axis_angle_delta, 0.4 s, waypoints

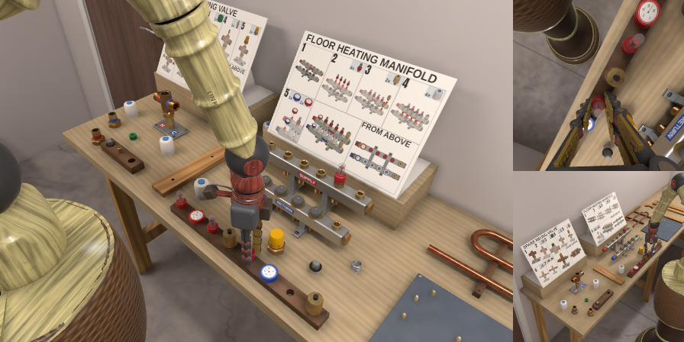R 299 -333 54, 0 0 -100, 99 16 0, 25. Base. Camera -201 -558 760, 70 29 -65, 38 -92 0

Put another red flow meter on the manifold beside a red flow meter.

position: 1.1 -0.3 8.0; rotation: 0.00 -0.01 1.00 12.7; gripper: 0.1
